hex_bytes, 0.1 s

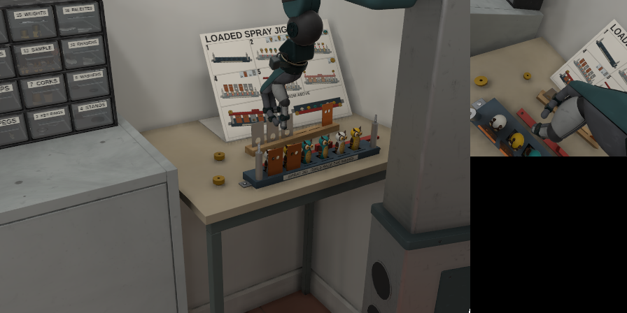R 93 443 1147, 11 97 -22, -54 25 80, 6, tips 21 20 124, 20 47 119, 5 35 72. Base. Camera 551, -1 42 91, 100 2 0

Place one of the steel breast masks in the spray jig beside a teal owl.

7E690A7E07EC7F7802EF6800800800800800800800800800800800800
